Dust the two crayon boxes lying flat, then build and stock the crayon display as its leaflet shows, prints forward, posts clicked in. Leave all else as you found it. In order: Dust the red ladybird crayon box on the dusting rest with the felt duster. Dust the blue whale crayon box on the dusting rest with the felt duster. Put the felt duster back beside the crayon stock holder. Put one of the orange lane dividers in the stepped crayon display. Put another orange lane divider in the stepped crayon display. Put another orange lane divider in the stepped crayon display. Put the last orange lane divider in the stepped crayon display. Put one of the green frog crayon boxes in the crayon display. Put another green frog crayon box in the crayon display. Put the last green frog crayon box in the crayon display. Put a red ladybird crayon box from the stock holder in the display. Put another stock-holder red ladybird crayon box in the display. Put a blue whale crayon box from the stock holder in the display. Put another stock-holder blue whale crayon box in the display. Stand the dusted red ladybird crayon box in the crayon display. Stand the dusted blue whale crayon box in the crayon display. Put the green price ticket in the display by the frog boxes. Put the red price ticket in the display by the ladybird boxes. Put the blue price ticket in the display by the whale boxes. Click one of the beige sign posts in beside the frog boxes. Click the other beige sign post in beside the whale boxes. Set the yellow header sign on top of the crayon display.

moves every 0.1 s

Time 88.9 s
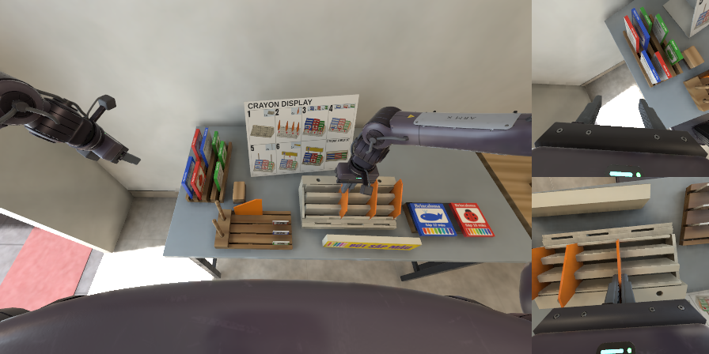C558 R569662340500600499400500502003e607549294 L403622349500592538582522447066e372547255 E500557

R501511499
R500510499e498513501
R501506498e499511501
hold
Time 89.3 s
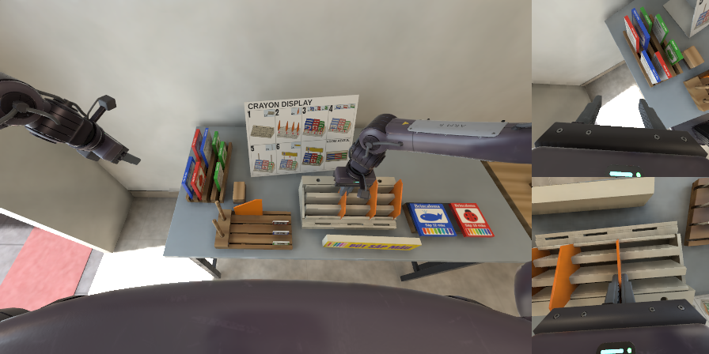C558 R569667340500600499400500502003e607553294 L403622349500592538582522447066e372547255 E500557

hold
hold
R500499499500500500515
hold
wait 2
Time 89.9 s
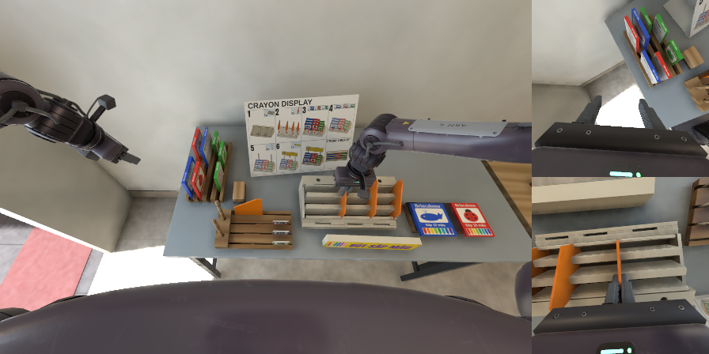C558 R569667340500600500400500502003e607552294 L403622349500592538582522447066e372547255 E500557

hold
hold
hold
hold
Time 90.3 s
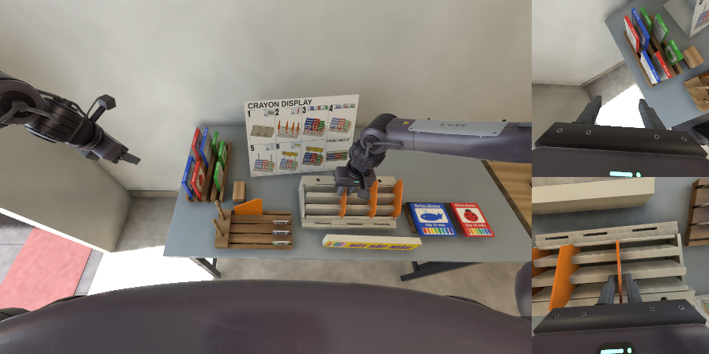C558 R569666340500600499400500502018e607552294 L403622349500592538582522447066e372547256 E500557

hold
R501487499
R500474499
R498469499500501500500
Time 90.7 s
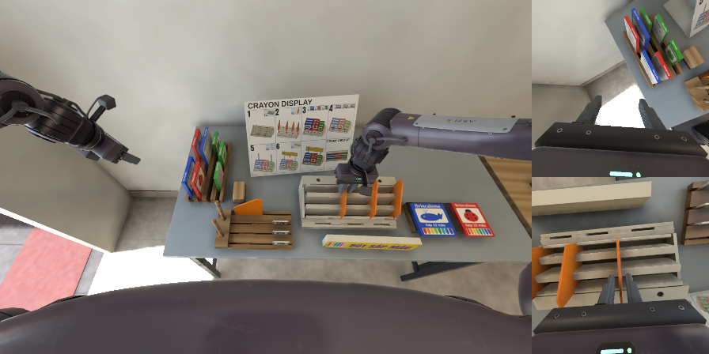C558 R569663340500600500400500502018e608550292 L403622349500592538582522447066e372547255 E500557

R493471498500504500500
R478479496500514500500
R461489493500523500500
R450495492499528500500e475504520
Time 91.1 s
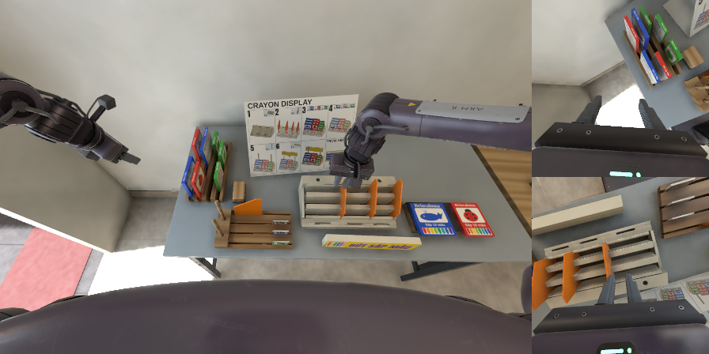C558 R561652340500600500401500517018e606548294 L403622349500592538582522447066e372547256 E500557

R446497492499530500500
R445498492500531499500
R445498491500532500500
R446498491500532500500
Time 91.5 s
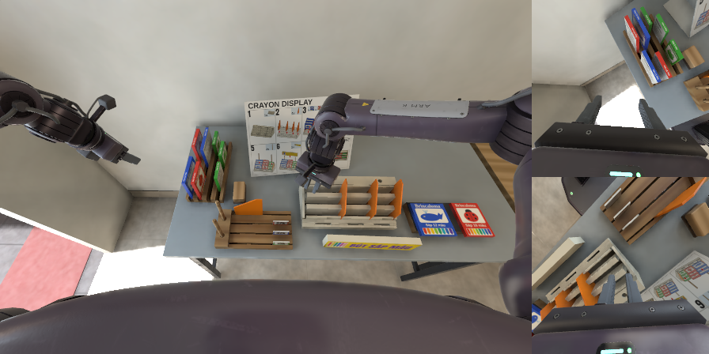C558 R534651336500600499423501564018e593551303 L403622349500592538582522447066e373547255 E500557

R447498491500532500500
R447498491501532500500e457510515
R447498491500531500500e452501514
R448498492500531500500e451498511
